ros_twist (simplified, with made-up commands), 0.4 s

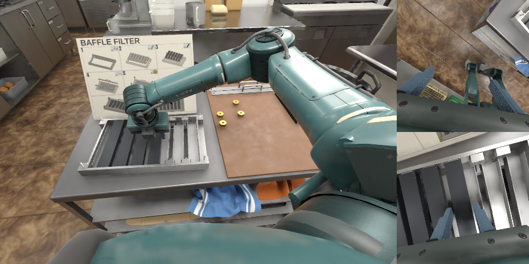R 525 -120 47, 31 -15 -94, -44 -90 0, 40. L 337 277 239, 0 1 -100, 0 -100 -1, 110. Base. Head -30 46. Camera 99 -40 490, 60 -35 -72, -50 -87 0

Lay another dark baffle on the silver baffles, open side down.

right_twist: {linear: {x: -0.012, y: -0.107, z: 0.071}, angular: {x: 0.00, y: 0.00, z: 0.00}}
right_gripper: {position: 0.048}
left_twist: {linear: {x: 0.000, y: 0.000, z: 0.000}, angular: {x: 0.00, y: 0.00, z: 0.00}}
left_gripper: {position: 0.110}
cmd_vel: {linear: {x: 0.000, y: 0.000}, angular: {z: 0.000}}
head: {pan: 0.00, tilt: 0.00}
